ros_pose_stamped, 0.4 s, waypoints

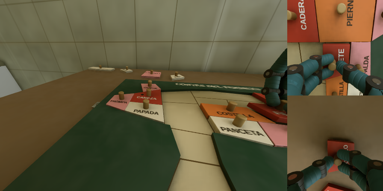R 502 -590 27, -1 0 -100, -23 -97 1, 5, tips 0 -10 146, 12 11 147, -12 11 147. L 334 -252 44, -1 0 -100, -97 24 1, 2, tips 0 9 146, 12 -10 147, -12 -9 147. Base. Head 0 28. Camera 193 0 132, 88 0 -47, 0 -100 0
right_pose: {position: {x: 0.5022, y: -0.5897, z: 0.0269}, orientation: {x: 0.994, y: -0.114, z: -0.004, w: 0.002}}
right_gripper: {position: 0.0046}
right_thumb: {thumb_x: 0.0000, thumb_y: -0.0104, thumb_z: 0.1460}
right_index: {index_x: 0.0115, index_y: 0.0111, index_z: 0.1469}
right_middle: {middle_x: -0.0115, middle_y: 0.0115, middle_z: 0.1469}
left_pose: {position: {x: 0.3338, y: -0.2523, z: 0.0445}, orientation: {x: 0.615, y: -0.789, z: -0.003, w: 0.003}}
left_gripper: {position: 0.0017}
left_thumb: {thumb_x: 0.0000, thumb_y: 0.0091, thumb_z: 0.1459}
left_index: {index_x: 0.0115, index_y: -0.0102, index_z: 0.1466}
left_middle: {middle_x: -0.0115, middle_y: -0.0093, middle_z: 0.1466}
base: {forward: 0.0000, left: 0.0000, turn_left: 0.000}
head: {pan: -0.001, tilt: 0.490}

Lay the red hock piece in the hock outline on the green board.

right_pose: {position: {x: 0.5027, y: -0.5898, z: 0.0248}, orientation: {x: 0.994, y: -0.113, z: -0.003, w: 0.003}}
right_gripper: {position: 0.0004}
right_thumb: {thumb_x: 0.0000, thumb_y: -0.0063, thumb_z: 0.1438}
right_index: {index_x: 0.0115, index_y: 0.0083, index_z: 0.1456}
right_middle: {middle_x: -0.0115, middle_y: 0.0088, middle_z: 0.1456}
left_pose: {position: {x: 0.3308, y: -0.2516, z: 0.0330}, orientation: {x: 0.611, y: -0.792, z: -0.001, w: 0.004}}
left_gripper: {position: 0.0002}
left_thumb: {thumb_x: 0.0000, thumb_y: 0.0059, thumb_z: 0.1452}
left_index: {index_x: 0.0115, index_y: -0.0070, index_z: 0.1454}
left_middle: {middle_x: -0.0115, middle_y: -0.0062, middle_z: 0.1455}
base: {forward: -0.0004, left: -0.0004, turn_left: 0.000}
